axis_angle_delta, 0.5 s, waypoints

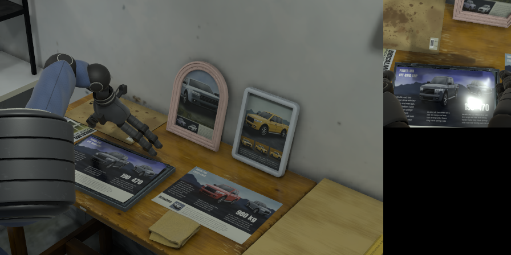R 1016 -359 46, 29 -25 -92, -64 -77 0, 152, tips 0 -119 156, 15 118 161, -15 118 160. Camera -600 -374 1064, 85 -10 -52, -11 -99 1

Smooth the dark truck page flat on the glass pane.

position: -5.7 5.0 2.9; rotation: -0.63 -0.78 -0.03 10.8; thumb: 0.0 0.0 0.0; index: 0.0 0.1 0.0; middle: 0.0 0.0 0.0
